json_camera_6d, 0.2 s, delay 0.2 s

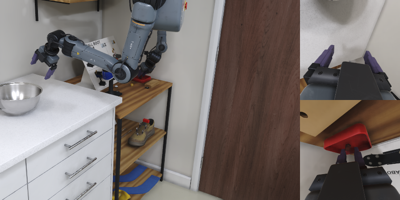R -61 -176 2433, -44 49 75, -80 17 -58, 27. L -536 -150 1736, -53 62 57, -69 -71 13, 94. Base. Camera 787, 7 -93 -37
{"right": {"position": [-0.061, -0.176, 2.433], "rotation": [0.415, 0.854, -0.314, -0.795, 0.173, -0.581], "gripper": 0.027}, "left": {"position": [-0.536, -0.150, 1.736], "rotation": [-0.489, 0.323, -0.810, -0.690, -0.711, 0.133], "gripper": 0.094}, "base": [0.000, 0.000, 0.000]}

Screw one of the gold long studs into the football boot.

{"right": {"position": [-0.072, -0.187, 2.384], "rotation": [0.632, 0.767, -0.111, -0.499, 0.293, -0.816], "gripper": 0.045}, "left": {"position": [-0.535, -0.150, 1.737], "rotation": [-0.489, 0.323, -0.810, -0.690, -0.711, 0.133], "gripper": 0.094}, "base": [0.000, 0.000, 0.000]}
